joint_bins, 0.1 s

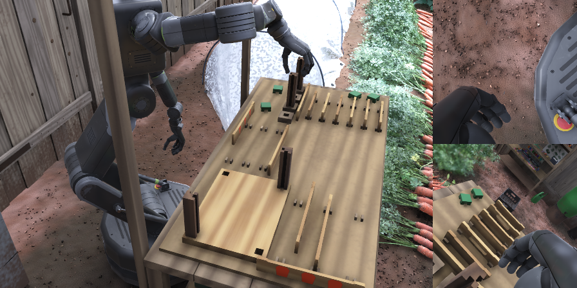R joints -46 119 45 117 66 -72 89, 464 -346 1048, 0 0 -100, 86 -52 0, 37, tips 15 21 124, 21 73 126, 4 73 125, -12 73 122, -28 76 109. L joints 22 20 -96 33 65 -25 28, 171 250 411, -65 5 -76, -76 8 65, 42, tips 15 -18 125, 21 -75 125, 4 -75 125, -12 -76 122, -27 -78 109. Torso joints 326. Base. Camera -330 -1444 1672, 34 75 -57, 91 -42 -1

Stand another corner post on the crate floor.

124 139 130 123 133 122 143 99 128 128 128 128 128 128 128 128 128 128 128 128 128 128 128 128 128 128 128 128 128 128 110 128 128 128 128 128 128 128 128 128 128 128 128 128 128 128 128 128 128 128
